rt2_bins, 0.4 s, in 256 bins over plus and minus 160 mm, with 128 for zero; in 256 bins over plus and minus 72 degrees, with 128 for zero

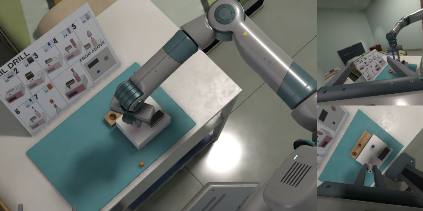R 556 39 156, 0 0 -100, -91 -41 0, 26. L 489 414 388, 70 -71 -7, -70 -68 -21, 128. Camera 178 327 1721, 22 -23 -95, -72 -70 1

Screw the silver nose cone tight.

0 128 128 128 128 128 128 174 128 128 128 128 128 128 0
